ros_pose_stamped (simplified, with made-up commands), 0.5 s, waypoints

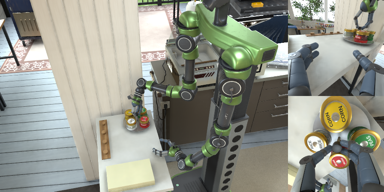R 385 -390 956, 11 8 -99, -80 -59 -14, 18, tips 0 -17 144, 12 19 146, -12 18 145. L 330 -93 898, 67 -74 -1, -74 -67 -2, 88, tips 0 54 145, 12 -52 147, -12 -52 146. Base. Camera 764 1060 2336, -23 -74 -63, -94 33 -5
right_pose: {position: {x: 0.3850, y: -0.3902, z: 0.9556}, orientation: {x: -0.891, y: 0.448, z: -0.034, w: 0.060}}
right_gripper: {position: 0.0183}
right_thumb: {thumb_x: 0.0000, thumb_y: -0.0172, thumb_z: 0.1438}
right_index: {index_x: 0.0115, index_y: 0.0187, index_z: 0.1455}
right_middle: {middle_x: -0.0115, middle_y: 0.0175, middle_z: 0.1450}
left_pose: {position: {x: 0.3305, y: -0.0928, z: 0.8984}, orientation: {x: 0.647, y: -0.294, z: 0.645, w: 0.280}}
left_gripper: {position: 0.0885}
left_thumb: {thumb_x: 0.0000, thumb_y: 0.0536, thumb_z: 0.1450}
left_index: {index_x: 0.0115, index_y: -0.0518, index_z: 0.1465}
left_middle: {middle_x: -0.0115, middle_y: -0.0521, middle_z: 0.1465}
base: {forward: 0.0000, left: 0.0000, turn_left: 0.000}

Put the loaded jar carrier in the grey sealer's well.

right_pose: {position: {x: 0.3852, y: -0.3903, z: 0.9467}, orientation: {x: -0.891, y: 0.448, z: -0.033, w: 0.060}}
right_gripper: {position: 0.0252}
right_thumb: {thumb_x: 0.0000, thumb_y: -0.0215, thumb_z: 0.1458}
right_index: {index_x: 0.0115, index_y: 0.0208, index_z: 0.1463}
right_middle: {middle_x: -0.0115, middle_y: 0.0203, middle_z: 0.1466}
left_pose: {position: {x: 0.3308, y: -0.0932, z: 0.8984}, orientation: {x: 0.647, y: -0.293, z: 0.645, w: 0.280}}
left_gripper: {position: 0.0886}
left_thumb: {thumb_x: 0.0000, thumb_y: 0.0535, thumb_z: 0.1450}
left_index: {index_x: 0.0115, index_y: -0.0519, index_z: 0.1464}
left_middle: {middle_x: -0.0115, middle_y: -0.0523, middle_z: 0.1464}
